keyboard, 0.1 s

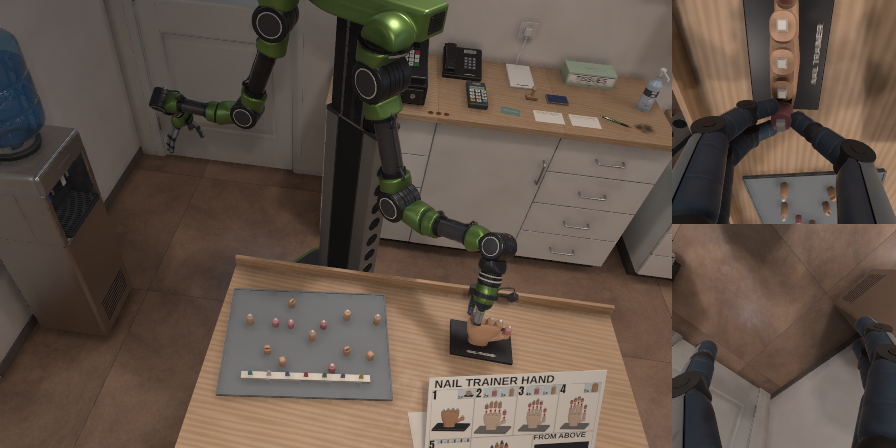R -530 1319 1740, 0 100 0, -72 0 -69, 126, tips 0 -75 146, 12 74 147, -12 74 147. L 461 1196 846, 1 100 5, -24 5 -97, 9, tips 0 13 145, 12 -13 146, -12 -12 146. Base. Camera 2182, 4 71 70, 100 -6 0

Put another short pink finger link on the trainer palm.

L> r1 x9 thumb 0 7 2 index 0 -6 3 middle 0 -4 2
